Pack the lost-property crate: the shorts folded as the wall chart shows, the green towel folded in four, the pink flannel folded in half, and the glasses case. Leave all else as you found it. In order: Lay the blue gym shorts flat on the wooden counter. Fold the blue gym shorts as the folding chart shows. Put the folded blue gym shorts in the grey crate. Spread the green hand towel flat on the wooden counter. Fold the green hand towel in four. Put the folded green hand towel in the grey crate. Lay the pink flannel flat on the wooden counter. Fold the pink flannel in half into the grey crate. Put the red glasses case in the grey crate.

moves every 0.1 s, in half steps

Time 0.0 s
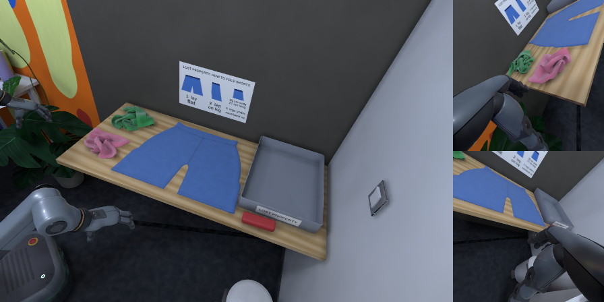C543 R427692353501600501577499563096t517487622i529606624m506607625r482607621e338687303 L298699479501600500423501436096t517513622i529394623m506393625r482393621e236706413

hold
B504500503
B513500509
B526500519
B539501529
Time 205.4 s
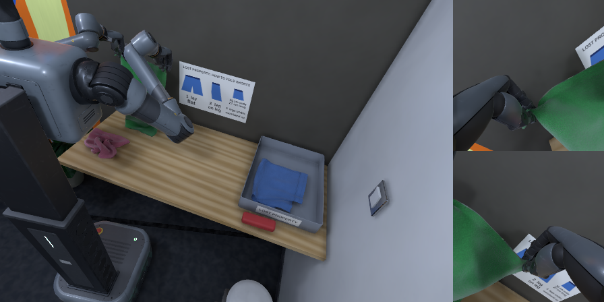C543 R439632526508597524530474592000t514541624i524552624m506552626r487547621e472647433 L387632542508597524470525408000t516463624i524448625m506448625r487452621e296630486

R499446498e501454506 L499446498e502454503
R498452501e501456502 L500452500e501456502
R501456502e500458500 L500456500e500456500
R500458500e501458497 L500458500e500458500
R499458498e502458499 L500456500e500458500
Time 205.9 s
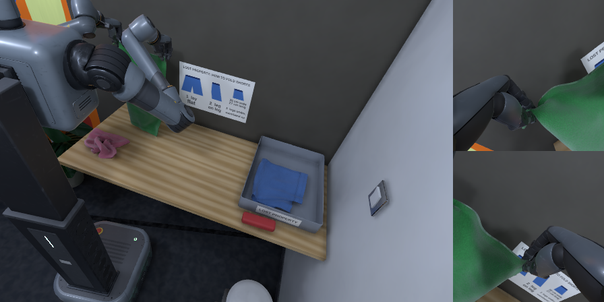C543 R439619526508597524530474592000t514541624i524552624m506552626r487547621e472635434 L387619543508597524470525408000t516463624i524448625m506448625r487452621e297618487

R499458498e501460497 L499458498e500458500
R500458500e499458498 L499458498e500458500
R500458500e501458497 L500458500e499458498
R500460500e502458496 L500460500e499458498
R500468500e502460492 L502468499e496462498
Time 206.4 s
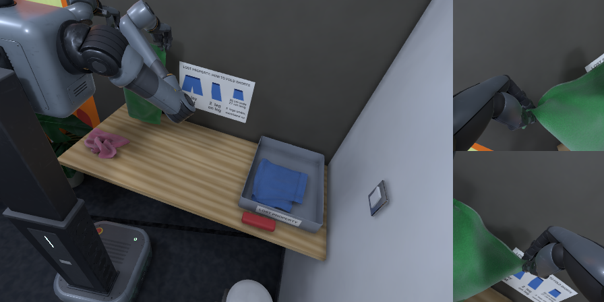C543 R439609526508597524530474592000t514541624i524552624m506552626r487547621e472624434 L387609543508597524470525408000t516463624i524448625m506448625r487452621e297606487

R500482500e502474492 L502482499e496476498
Re500492496
hold
L498498501
hold
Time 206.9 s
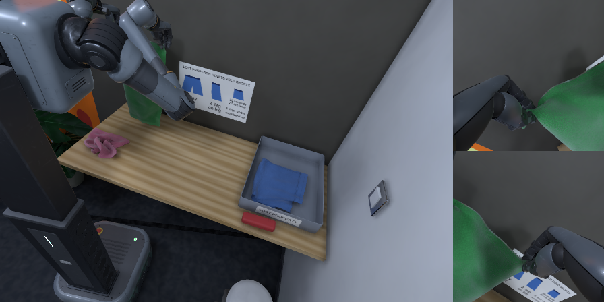C543 R439607526508597524530474592000t514541624i524552624m506552626r487547621e472621433 L387607543508597524470525408000t516463624i524448625m506448625r487452621e296603486

hold
hold
hold
hold
hold
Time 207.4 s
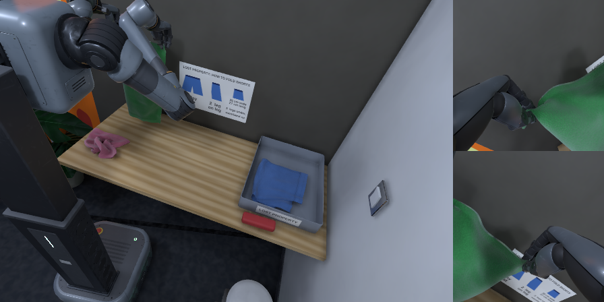C543 R439607526508597524530474592000t514541624i524552624m506552626r487547621e472620433 L387607542508597524470525408000t516463624i524448625m506448625r487452621e296603486

hold
hold
hold
hold
hold
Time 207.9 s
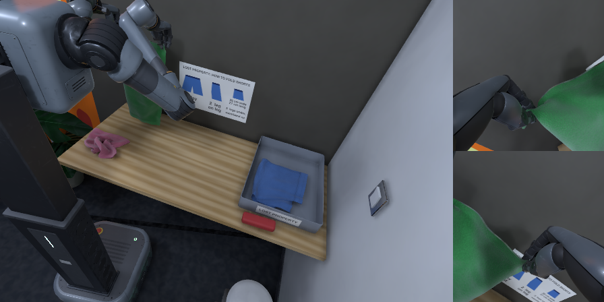C543 R439607526508597524530474592000t514541624i524552624m506552626r487547621e472620433 L387607542508597524470525408000t516463624i524448625m506448625r487452621e296603486

hold
hold
hold
hold
hold
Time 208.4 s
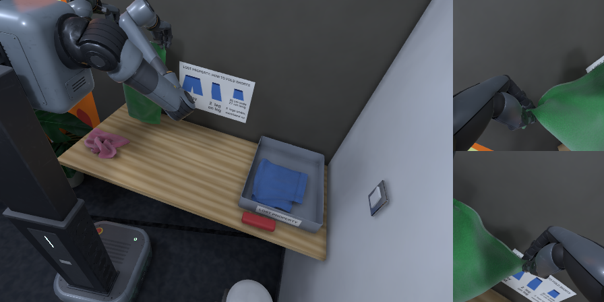C543 R439607526508597524530474592000t514541624i524552624m506552626r487547621e472620433 L387607542508597524470525408000t516463624i524448625m506448625r487452621e296603486

hold
hold
hold
hold
hold
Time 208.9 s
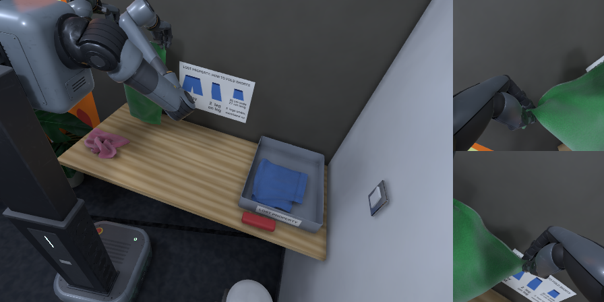C543 R439607526508597524530474592000t514541624i524552624m506552626r487547621e472620433 L387607542508597524470525408000t516463624i524448625m506448625r487452621e296603486

hold
hold
hold
hold
hold
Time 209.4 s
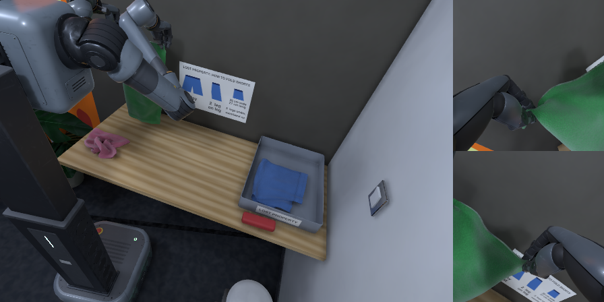C543 R439607526508597524530474592000t514541624i524552624m506552626r487547621e472620433 L387607542508597524470525408000t516463624i524448625m506448625r487452621e296603486

hold
hold
hold
hold
hold
hold
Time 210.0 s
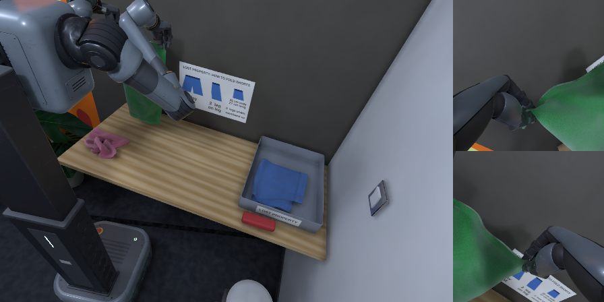C543 R439607526508597524530474592000t514541624i524552624m506552626r487547621e472620433 L387607542508597524470525408000t516463624i524448625m506448625r487452621e296603486

hold
hold
hold
hold
hold
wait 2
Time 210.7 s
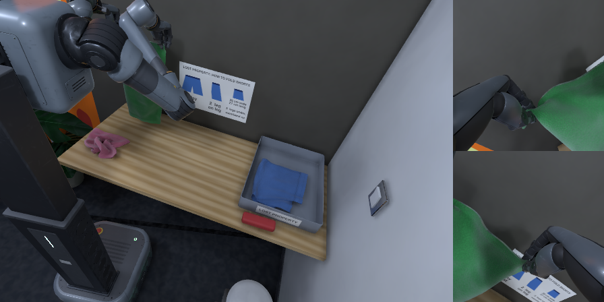C543 R439607526508597524530474592000t514541624i524552624m506552626r487547621e472620433 L387607542508597524470525408000t516463624i524448625m506448625r487452621e296603486

hold
hold
hold
hold
hold
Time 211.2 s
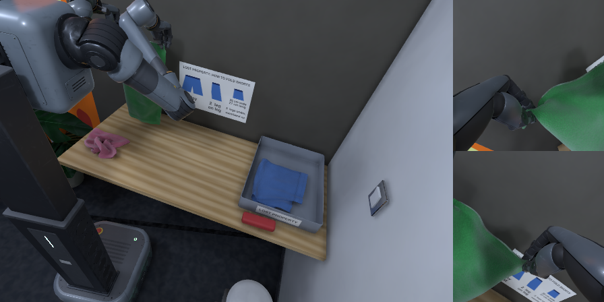C543 R439607526508597524530474592000t514541624i524552624m506552626r487547621e472620433 L387607542508597524470525408000t516463624i524448625m506448625r487452621e296603486

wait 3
R503500498
R507500496
R509498495
R510498497
R508500498
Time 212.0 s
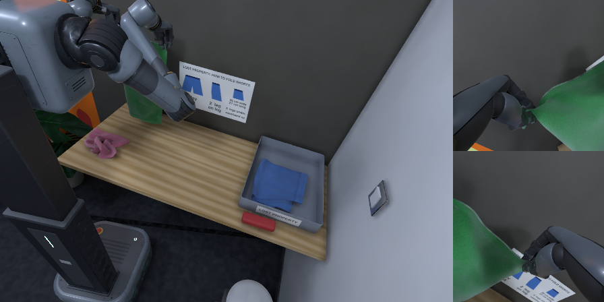C543 R441607525508597524530474592000t514541624i524552624m506552626r487547621e472621431 L387607542508597524470525408000t516463624i524448625m506448625r487452621e296603486

R508500498
R508498498
R507500496
R507500496
R510500497
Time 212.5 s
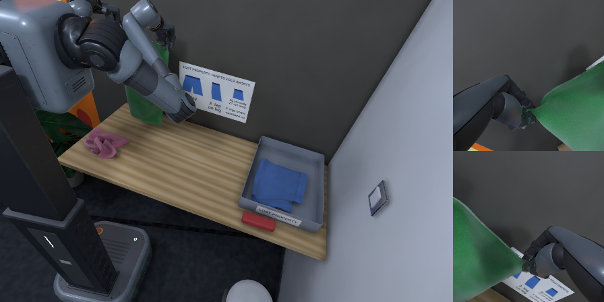C543 R443607524508597524530474592000t514541624i524552624m506552626r487547621e473621430 L387607542508597524470525408000t516463624i524448625m506448625r487452621e296603486

R510498497
R510500497
R508500498
R507500496
R509498495
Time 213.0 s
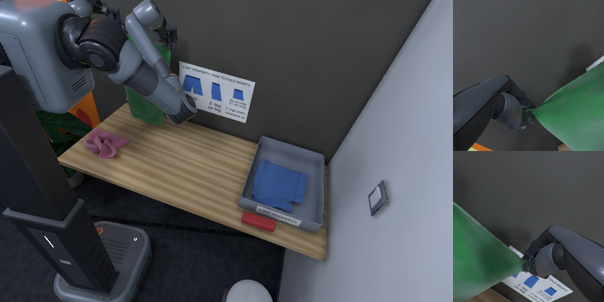C543 R445607524508597524530474592000t514541624i524552624m506552626r487547621e474621428 L387607542508597524470525408000t516463624i524448625m506448625r487452621e296603486

R510498497
R508500498
R508500498
R510500497
R496500500
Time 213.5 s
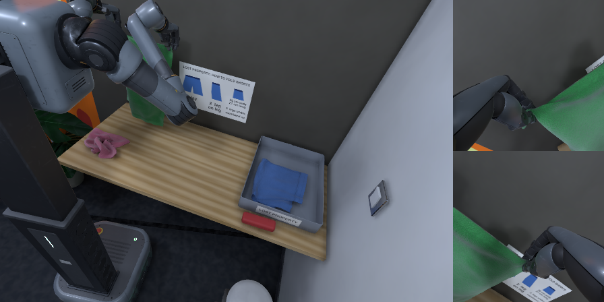C543 R448607523508597524530474592000t514541624i524552624m506552626r487547621e474621426 L387607542508597524470525408000t516463624i524448625m506448625r487452621e296603486

hold
hold
hold
hold
R502498499
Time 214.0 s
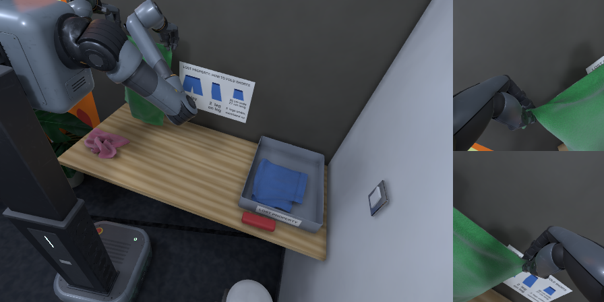C543 R447607523508597524530474592000t514541624i524552624m506552626r487547621e474621427 L387607542508597524470525408000t516463624i524448625m506448625r487452621e296603486

hold
hold
hold
hold
hold
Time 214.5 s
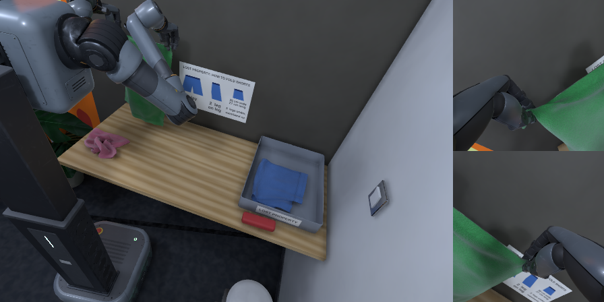C543 R447607523508597524530474592000t514541624i524552624m506552626r487547621e474621427 L387607542508597524470525408000t516463624i524448625m506448625r487452621e296603486

hold
hold
hold
hold
hold
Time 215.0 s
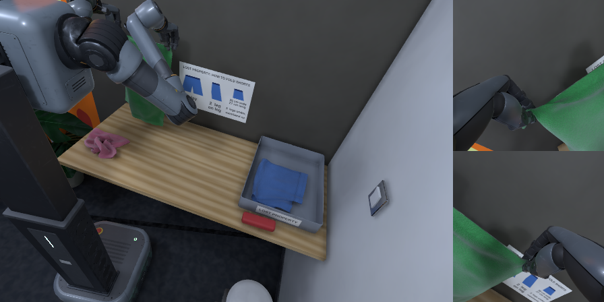C543 R447607523508597524530474592000t514541624i524552624m506552626r487547621e474621427 L387607542508597524470525408000t516463624i524448625m506448625r487452621e296603486

hold
hold
hold
hold
hold
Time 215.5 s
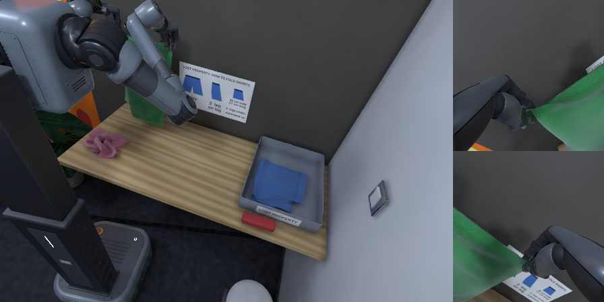C543 R447607523508597524530474592000t514541624i524552624m506552626r487547621e474621427 L387607542508597524470525408000t516463624i524448625m506448625r487452621e296603486

hold
hold
hold
hold
hold
hold
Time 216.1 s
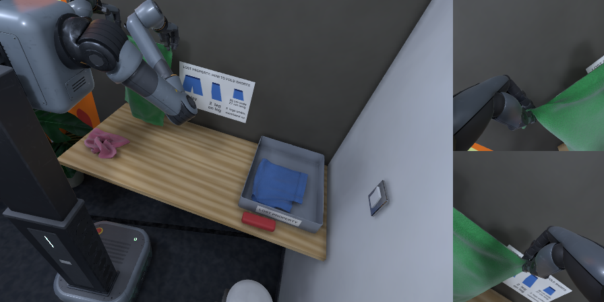C543 R447607523508597524530474592000t514541624i524552624m506552626r487547621e474621427 L387607542508597524470525408000t516463624i524448625m506448625r487452621e296603486

hold
hold
B500500499
B500500492
B500500477
L502500499 B500500459
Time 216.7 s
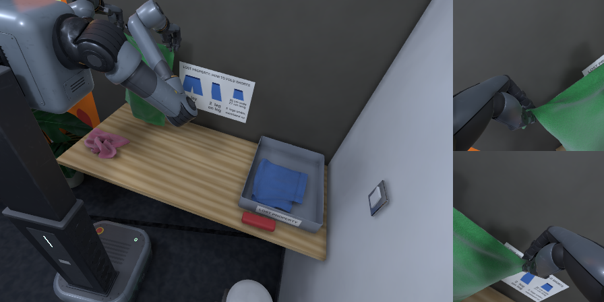C543 R451607520510597524534474591000t514541624i524552624m506552626r487547621e475621425 L392607542509597524466525409000t516463624i524448625m506448625r487452621e298603488

R507500496 B500500445
L510498497 B500500436
B500500431
B500500429
B500500432
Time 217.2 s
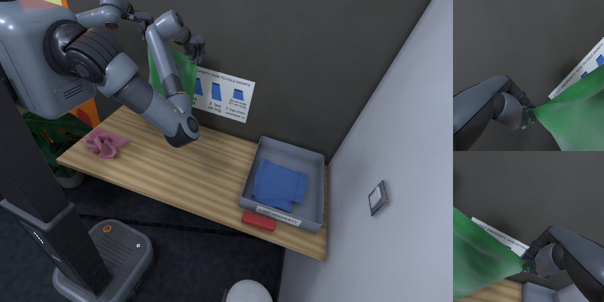C543 R477607499514597521553474581000t515542624i524552624m506552626r487547621e478621399 L425607533514597521447525419000t516463624i524448625m506448625r487452621e322603502

B500500440
B500500451
B500500465
L497500502 B500500482
R497500502
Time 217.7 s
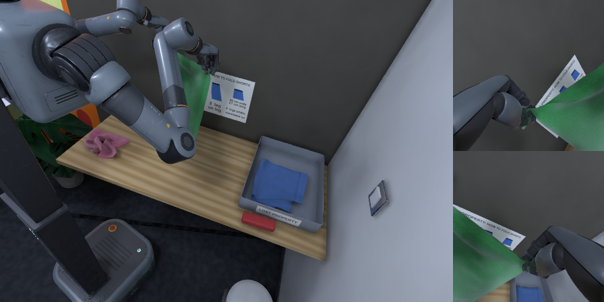C543 R492607480517597519565474571000t515542624i524552624m506552625r487547621e476621381 L446607522517597519435525429000t516463624i524448625m506448625r487452621e340603509

R494500506 L493500504
hold
R498498501
hold
hold
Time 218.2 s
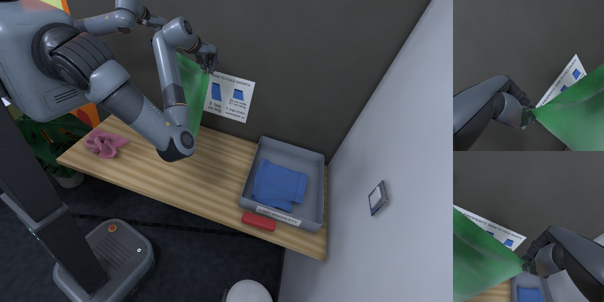C543 R491607481518597519565474572000t515542624i524552624m506552625r487547621e477621382 L444607523517597519435525428000t516463624i524448625m506448625r487452621e339603509

hold
hold
hold
hold
hold
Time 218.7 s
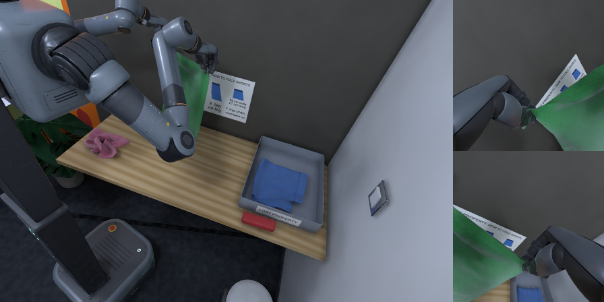C543 R491607481518597519565474572000t515542624i524552624m506552625r487547621e477621382 L444607523517597519435525428000t516463624i524448625m506448625r487452621e339603509

hold
hold
hold
hold
R501500506500498500500 L498500504500498500500
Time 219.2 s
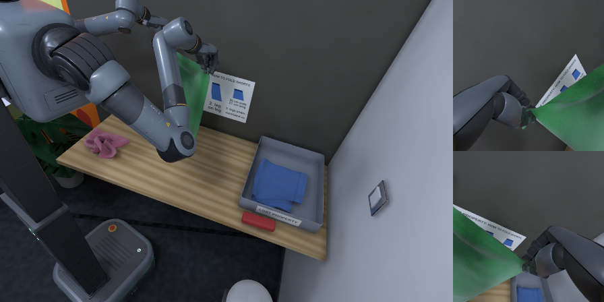C543 R491607481518597519565474572000t515542624i524552624m506552625r487547621e477621382 L445607523517597519435525428000t516463624i524448625m506448625r487452621e339603509

R504500514500496500500 L498502508500496500500
R507500524502494499500 L500504512502494499500
R508500530502492499500 L499506514502492499500
R510500536502490499500 L500508519502490499500
R511502542502490499500 L497510523502490499500
